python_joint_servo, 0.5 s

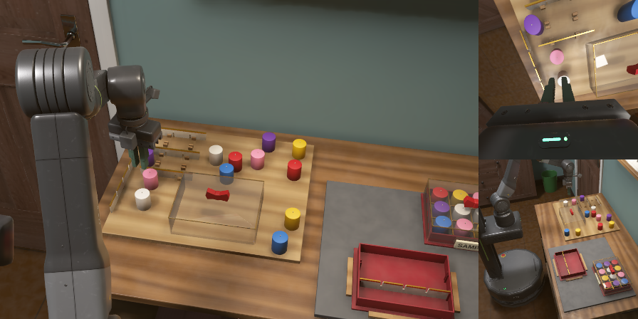R joints -16 40 79 0 62 25, 588 81 126, 0 0 -100, -16 -99 1, 13. Torso joints 403. Base. Camera -354 -319 1066, 72 12 -68, 18 -98 1
arm.servo_j([-0.277, 0.695, 1.372, -0.004, 1.079, 0.440])
arm.gripper.move(0.013)
torso.move(0.403)
base.move(0.000, 0.000, 0.000)

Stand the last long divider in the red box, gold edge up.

arm.servo_j([-0.376, 0.806, 1.291, 0.001, 1.045, 0.372])
